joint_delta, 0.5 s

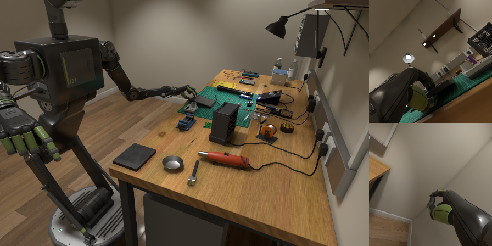R joints 83 105 -80 133 -138 51 -118, 422 -441 246, 41 -11 -91, 87 -23 42, 0, tips 33 78 95, 29 110 121, 6 40 64, -10 37 59, -22 37 54. L joints 3 27 62 58 111 -67 -100, 403 633 34, 87 1 -49, -49 0 -87, 20, tips 14 -29 124, 24 -63 124, 6 -64 126, -10 -43 56, -22 -42 51. Torso joints 461. Camera 878 -694 575, -33 82 -47, 92 40 4

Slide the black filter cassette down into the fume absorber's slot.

Rt500500500i500499500m500500500r500500501l500500500 L452487525578501501552499t500499500i500500500m500499500r500501502l501501501
